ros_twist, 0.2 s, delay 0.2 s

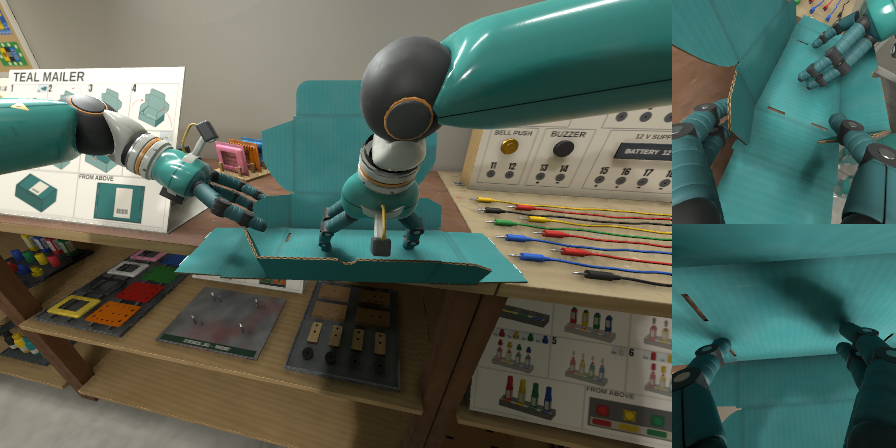R 528 -29 861, 48 4 -88, -2 100 4, 112, tips 0 -65 145, 12 64 146, -12 64 147. L 549 146 896, 11 -82 -56, -95 -26 18, 96, tips 0 56 145, 12 -58 146, -12 -55 147. Base. Head 3 29. Camera 199 5 1070, 88 4 -48, 5 -100 0

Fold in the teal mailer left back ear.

right_twist: {linear: {x: 0.000, y: 0.000, z: 0.000}, angular: {x: 0.00, y: 0.25, z: -0.02}}
right_gripper: {position: 0.108}
right_thumb: {thumb_x: 0.000, thumb_y: 0.000, thumb_z: 0.000}
right_index: {index_x: 0.000, index_y: 0.000, index_z: 0.000}
right_middle: {middle_x: 0.000, middle_y: 0.000, middle_z: 0.000}
left_twist: {linear: {x: -0.015, y: -0.106, z: 0.005}, angular: {x: 0.14, y: 0.00, z: 0.03}}
left_gripper: {position: 0.094}
left_thumb: {thumb_x: 0.000, thumb_y: 0.000, thumb_z: 0.000}
left_index: {index_x: 0.000, index_y: 0.000, index_z: 0.000}
left_middle: {middle_x: 0.000, middle_y: 0.000, middle_z: 0.000}
cmd_vel: {linear: {x: 0.000, y: 0.000}, angular: {z: 0.00}}
head: {pan: 0.00, tilt: 0.00}
